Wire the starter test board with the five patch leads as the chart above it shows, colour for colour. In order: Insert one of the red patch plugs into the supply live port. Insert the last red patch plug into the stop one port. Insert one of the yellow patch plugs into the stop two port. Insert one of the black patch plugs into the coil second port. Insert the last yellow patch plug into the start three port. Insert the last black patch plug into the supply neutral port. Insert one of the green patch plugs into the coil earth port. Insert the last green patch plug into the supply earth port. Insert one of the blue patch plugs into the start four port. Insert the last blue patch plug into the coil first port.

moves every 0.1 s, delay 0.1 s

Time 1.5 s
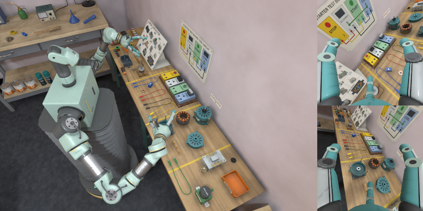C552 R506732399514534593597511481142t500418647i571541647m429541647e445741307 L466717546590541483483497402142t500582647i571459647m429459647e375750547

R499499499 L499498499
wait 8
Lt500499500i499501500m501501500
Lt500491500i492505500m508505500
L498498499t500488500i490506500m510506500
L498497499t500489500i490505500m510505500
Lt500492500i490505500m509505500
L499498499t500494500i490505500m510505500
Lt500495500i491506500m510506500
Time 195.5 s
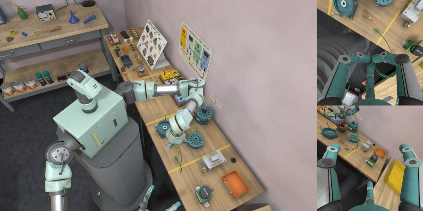C552 R504732292567534566567511426142t500418647i571541647m429541647e400741254 L517731364496599510599505490008t500514633i506497637m487494633e546689421

L499420503484500492500e491458517
L499420503484500492500e489459515
L500420503484500493500
L500421503484500493500
L500423503484500493500
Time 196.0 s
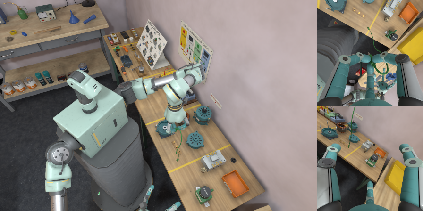C552 R504732292567534566567511426142t500418647i571541647m429541647e400741254 L518697365508599486599491490008t500514633i506497637m487494633e542670428

L497431503487500494500
L495441502489500495500
L492457501
L491470499497501499500
L493484499
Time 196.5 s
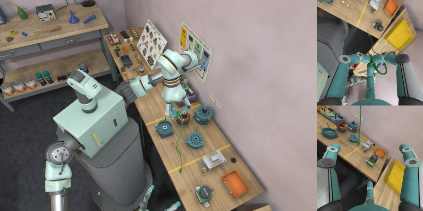C552 R504732292567534566567511426142t500418647i571541647m429541647e400741254 L517671365515594470598482492008t500514633i506497637m487494633e536655434

hold
L498498501
hold
hold
hold
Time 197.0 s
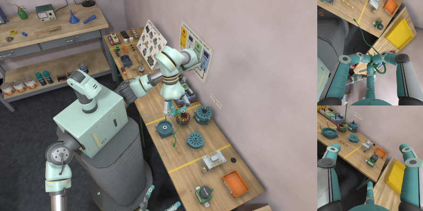C552 R504732292567534566567511426142t500418647i571541647m429541647e400741254 L515668364514594470598482492008t500514633i506497637m487494633e534652433

hold
hold
hold
hold
B498502505
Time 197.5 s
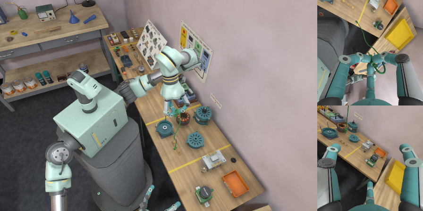C552 R504732292567534566567511426142t500418647i571541647m429541647e400741254 L515668364514594470598482492008t500514633i506497637m487494633e534652433

L498499501 B494507516
B489513530
L499499506499500500500 B484519543
B479523554
B475527564
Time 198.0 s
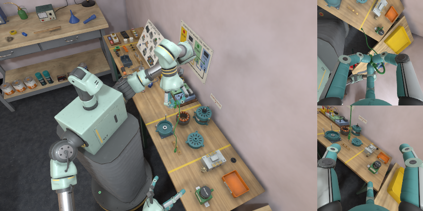C552 R511733307561534572573511433142t500418647i571541647m429541647e409741259 L516668380517594471598482501008t500514633i506497637m487494633e530652447

B472530571
B470533577
B468534581
B468534583
B468533582
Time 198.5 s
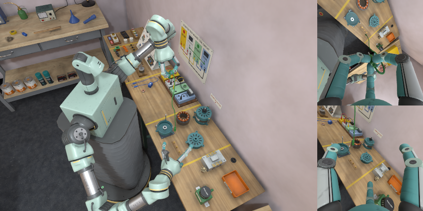C552 R524733356540534585588511454142t500418647i571541647m429541647e436741282 L509668428524594476595483526008t500514633i506497637m487494633e507652494

B469533579
B471531574
B474528566
B478524557
B483519546
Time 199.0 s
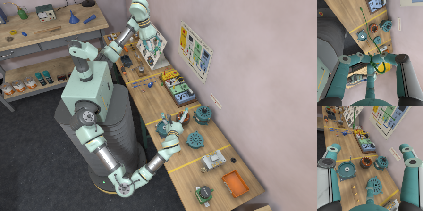C552 R523732407517534592597511478142t500418647i571541647m429541647e459741313 L491668473529594483585483550008t500514633i506497637m487494633e470652536

B488514534
B492509521
hold
hold
hold
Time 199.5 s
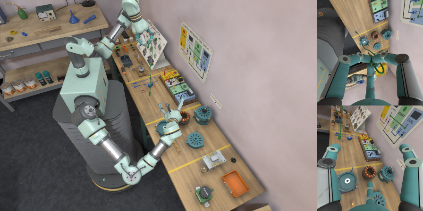C552 R520732423509534594598511487142t500418647i571541647m429541647e465741327 L482668486531594485580483557008t500514633i506497637m487494633e453652550

hold
hold
hold
hold
hold
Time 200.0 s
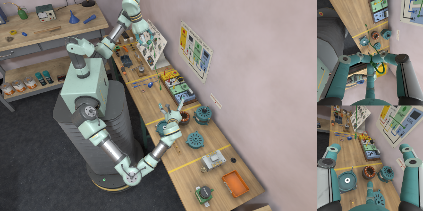C552 R520732422509534594598511487142t500418647i571541647m429541647e465741327 L482668485531594486580482557008t500514633i506497637m487494633e453652550

hold
hold
hold
hold
hold
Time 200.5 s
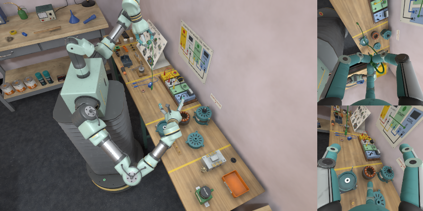C552 R520732422509534594598511487142t500418647i571541647m429541647e465741327 L482668485531594486580483557008t500514633i506497637m487494633e453652550

hold
hold
hold
hold
hold
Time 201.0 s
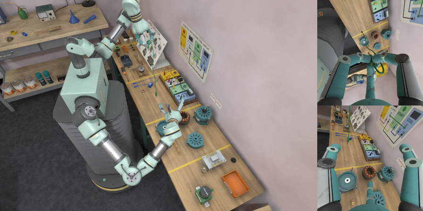C552 R520732422509534594598511487142t500418647i571541647m429541647e465741327 L482668485531594486580482557008t500514633i506497637m487494633e453652550

hold
hold
hold
hold
hold
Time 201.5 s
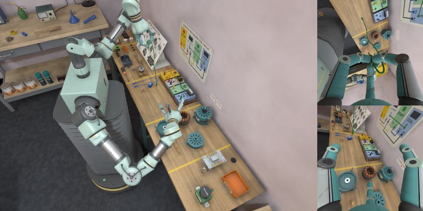C552 R520732422509534594598511487142t500418647i571541647m429541647e465741327 L482668485531594486580482557008t500514633i506497637m487494633e453652550

hold
hold
hold
hold
hold
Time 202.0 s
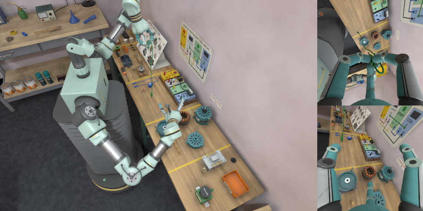C552 R520732422509534594598511487142t500418647i571541647m429541647e465741327 L482668485531594486580482557008t500514633i506497637m487494633e453652550

hold
hold
hold
hold
hold
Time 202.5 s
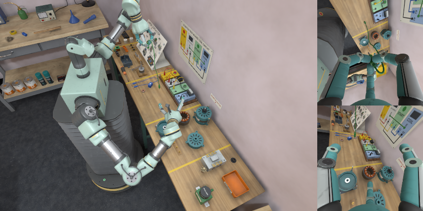C552 R520732422509534594598511487142t500418647i571541647m429541647e465741327 L482668485531594486580482557008t500514633i506497637m487494633e453652550

hold
hold
hold
hold
hold
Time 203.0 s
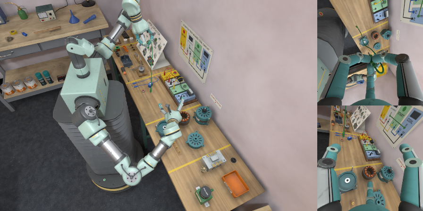C552 R520732422509534594598511487142t500418647i571541647m429541647e465741327 L482668485531594486580482557008t500514633i506497637m487494633e453652550

hold
hold
hold
hold
hold
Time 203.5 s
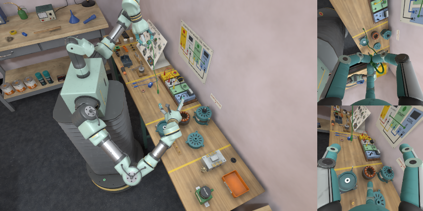C552 R520732422509534594598511487142t500418647i571541647m429541647e465741327 L482668485531594486580482557008t500514633i506497637m487494633e453652550

hold
hold
hold
hold
hold
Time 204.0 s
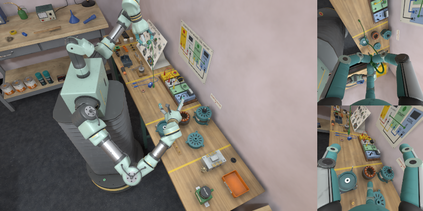C552 R520732422509534594598511487142t500418647i571541647m429541647e465741327 L482668485531594486580482557008t500514633i506497637m487494633e453652550

hold
hold
hold
hold
hold
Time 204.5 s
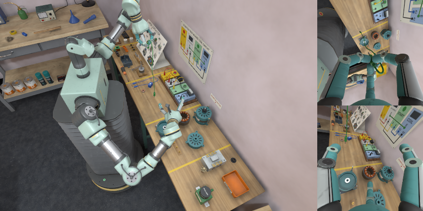C552 R520732422509534594598511487142t500418647i571541647m429541647e465741327 L482668485531594486580482557008t500514633i506497637m487494633e453652550

hold
hold
hold
hold
hold
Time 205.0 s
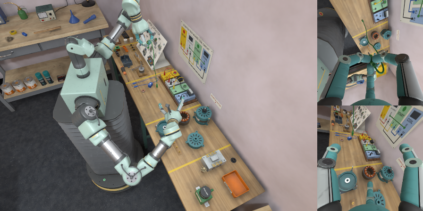C552 R520732422509534594598511487142t500418647i571541647m429541647e465741327 L482668485531594486580482557008t500514633i506497637m487494633e453652550

hold
hold
hold
hold
hold
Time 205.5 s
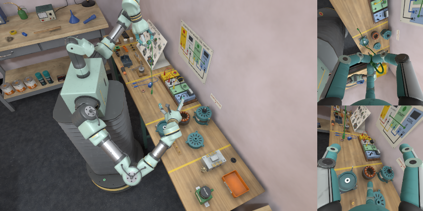C552 R520732422509534594598511487142t500418647i571541647m429541647e465741327 L482668485531594486580482557008t500514633i506497637m487494633e453652550

hold
hold
hold
hold
hold
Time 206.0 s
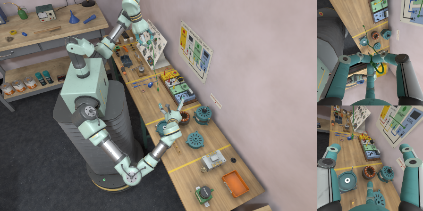C552 R520732422509534594598511487142t500418647i571541647m429541647e465741327 L482668485531594486580482557008t500514633i506497637m487494633e453652550

hold
hold
hold
hold
hold
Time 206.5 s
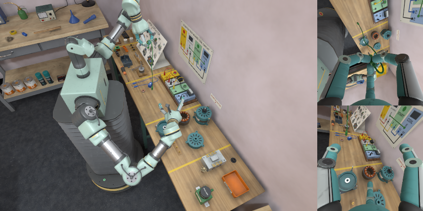C552 R520732422509534594598511487142t500418647i571541647m429541647e465741327 L482668485531594486580482557008t500514633i506497637m487494633e453652550

hold
hold
hold
hold
hold
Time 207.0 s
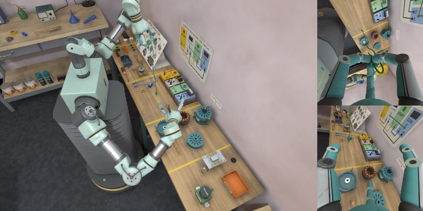C552 R520732422509534594598511487142t500418647i571541647m429541647e465741327 L482668485531594486580482557008t500514633i506497637m487494633e453652550

hold
hold
hold
hold
hold
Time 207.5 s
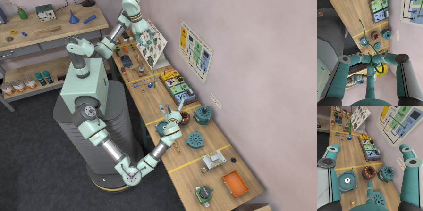C552 R520732422509534594598511487142t500418647i571541647m429541647e465741327 L482668485531594486580482557008t500514633i506497637m487494633e453652550

hold
hold
hold
hold
hold
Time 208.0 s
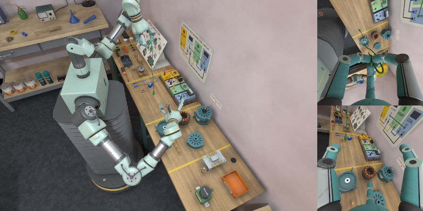C552 R520732422509534594598511487142t500418647i571541647m429541647e465741327 L482668485531594486580482557008t500514633i506497637m487494633e453652550

hold
hold
hold
hold
hold
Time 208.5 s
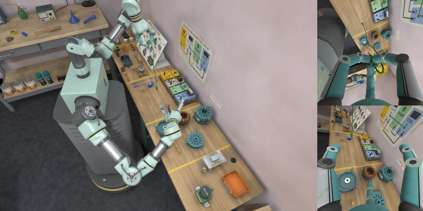C552 R520732422509534594598511487142t500418647i571541647m429541647e465741327 L482668485531594486580482557008t500514633i506497637m487494633e453652550

hold
hold
hold
hold
hold
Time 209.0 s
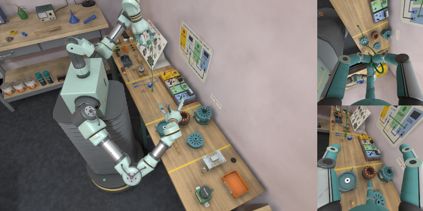C552 R520732422509534594598511487142t500418647i571541647m429541647e465741327 L482668485531594486580482557007t500514633i506497637m487494633e453652550

hold
hold
hold
hold
hold
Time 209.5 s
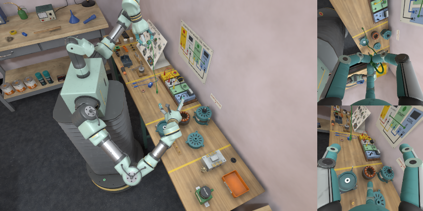C552 R520732422509534594598511487142t500418647i571541647m429541647e465741327 L482668485531594486580482557007t500514633i506497637m487494633e453652550

hold
L498508501501500501500
L498518502502500502500
L498534504503500504500
L498546506503499505500
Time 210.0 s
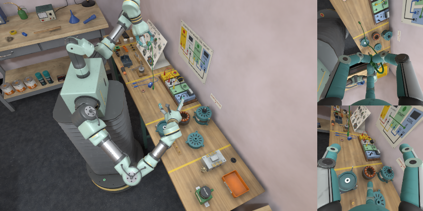C552 R520732422509534594598511487142t500418647i571541647m429541647e465741327 L482672485529595487581483557007t500514633i506497637m487494633e454654550

L498558507504499506500
L501566508505499507500
L508570508504499507500
L518570508503499506500
L530565507501498504500
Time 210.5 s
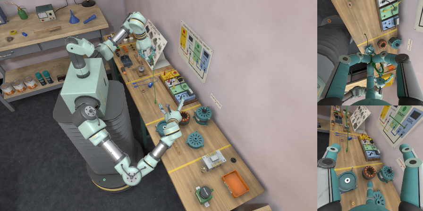C552 R520732422509534594598511487142t500418647i571541647m429541647e465741327 L485702489520598493581488557007t500514633i506497637m487494633e459672555

L539560507500497502500
L546556507499496501500
L549555507499496500500
L551554507499496500500
L552553507499497499500
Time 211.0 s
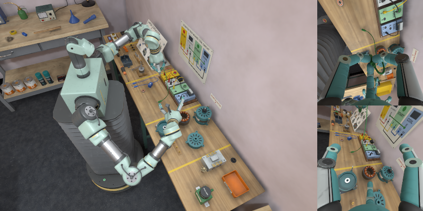C552 R520732422509534594598511487142t500418647i571541647m429541647e465741327 L502725492517598494579490561007t500514633i506497637m487494633e462686556

L552553507499497499500
L552553508499496497500
L551553509499496496500
L550553510499496494500
L550553512499496493500
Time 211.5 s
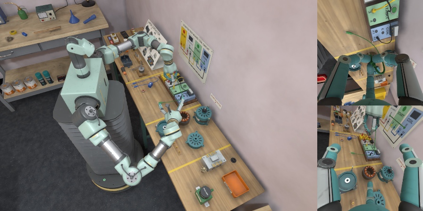C552 R520732422509534594598511487142t500418647i571541647m429541647e465741327 L524749495519598493576490565007t500514633i506497637m487494633e467700552

L549553512499495492500
L546554512499495492500
L541554510499496492500
L529553508
L516548504500499496500
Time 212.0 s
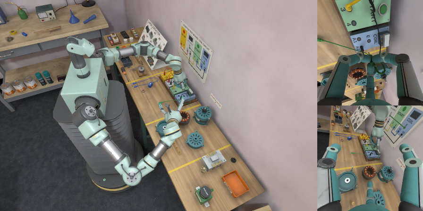C552 R520732422509534594598511487142t500418647i571541647m429541647e465741326 L544773500529596493570484569007t500514633i506497637m487494633e470715546

L506537501
L501526500
L499514500
hold
hold
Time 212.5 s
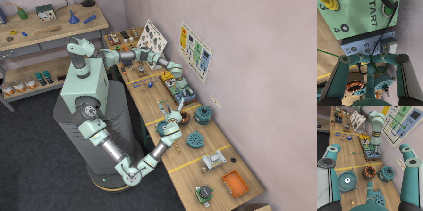C552 R520732422509534594598511487142t500418647i571541647m429541647e465741326 L547787501531595493569482570007t500514633i506497637m487494633e470725543

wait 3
L499498500
hold
hold
L499499501500500501500
L499501501
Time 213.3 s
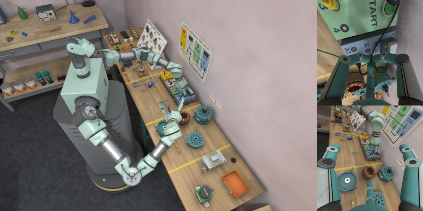C552 R520732422509534594598511487142t500418647i571541647m429541647e465741326 L547787501531595493569482570007t500514633i506497637m487494633e470725543

L499502501
L499503500
L499503500
L499504500
L498504501
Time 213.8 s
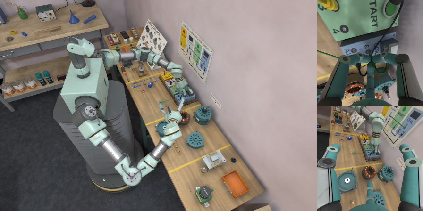C552 R520732422509534594598511487142t500418647i571541647m429541647e465741326 L548788501530595493570483570007t500514633i506497637m487494633e470726542

L498504501
L499503501501499500500
L499502501
hold
L498502500500500500500
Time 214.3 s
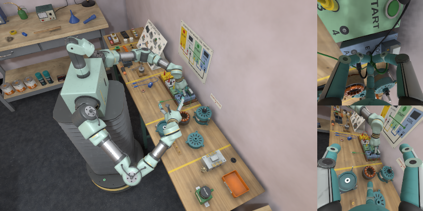C552 R520732422509534594598511487142t500418647i571541647m429541647e465741326 L547790501530595494569483570008t500514633i506497637m487494633e470726541

hold
L499503499
L500503499
L500504500
L500505501
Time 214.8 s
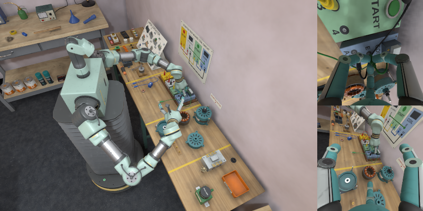C552 R520732422509534594598511487142t500418647i571541647m429541647e465741327 L548790501530595494569483570008t500514632i506497637m487494633e470727541

L499506501
hold
hold
hold
Lt500504500i510494495m497497500
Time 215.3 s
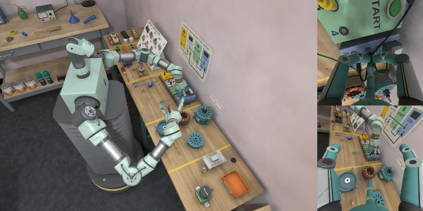C552 R520732422509534594598511487142t500418647i571541647m429541647e465741327 L548791501530595494569483570008t500514632i506496637m487494633e470727541

Lt500507500i514492493m495495500
L498501500t500508500i514492494m494495500
Lt500505501i506496500m495496501
Lt500500501i500500502m497497500
Lt500498500
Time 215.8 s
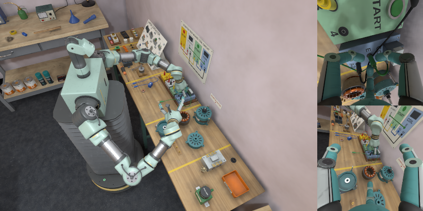C552 R520732422509534594598511487142t500418647i571541647m429541647e465741327 L548792501530595494569483570027t500522633i519489631m482489633e470728541

L499497500500500501500m499499500
L500495500500500502500m501500500
L501493500501500504500m501501500
L503490499501501508500
L503489498502501511500m501501500
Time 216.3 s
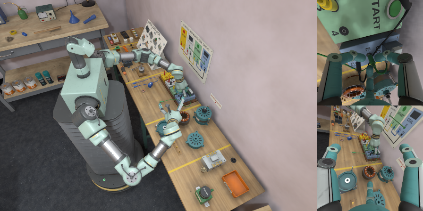C552 R520732422509534594598511487142t500418647i571541647m429541647e465741326 L548791501527596495570484570025t500520632i517490632m481489632e471727540

L504488498501501512500m502501500
L502491499501500509500
hold
L499497500
hold
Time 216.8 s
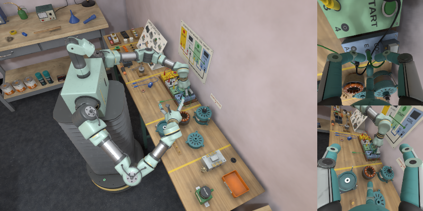C552 R520732422509534594598511487142t500418647i571541647m429541647e465741326 L549788500514599496572493570023t500520632i517490632m483490632e477721533

hold
hold
Lt500496500i496502500m504503500
hold
Lt500496500i496502500m504503500
Lt500496500i496502500m504502500
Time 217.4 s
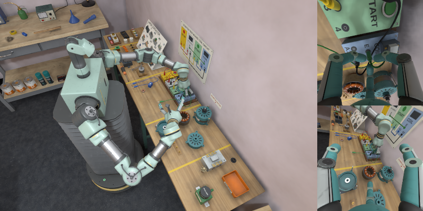C552 R520732422509534594598511487142t500418647i571541647m429541647e465741326 L549788501514599496572493570017t500517632i515491632m486492632e477721533

Lt500496500i496502500m504502500
Lt500496500i496502500m504502500
Lt500496500i496503500m504502500
Lt500496500i496503500m504503500
Lt500498499i497502498m503502498
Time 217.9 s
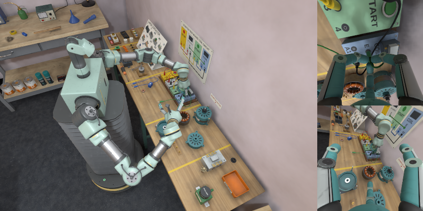C552 R520732422509534594598511487142t500418647i571541647m429541647e465741326 L549788501514599496571493570006t500511633i510494633m491495633e477721533

Lt500496497i495503496m506503496
Lt500495497i494503496m507504495
Lt500495497i493504496
Lt500495497i493504495m508504495
Lt500494496i492505494m508505494
L499501500m509505494
L499505500t500493496i491505493m509505493
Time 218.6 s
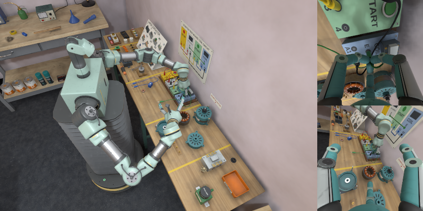C552 R520732422509534594598511487142t500418647i571541647m429541647e465741326 L549788501514599496571493570003t500509632i508495632m492496633e477721533

L499509500500501501500t500493495i490506492m510506492
L498513500t500492495m511506492
L498515500i489506492m511506491
L498518500t500492495i488507492m512507491
L498518501t500491495
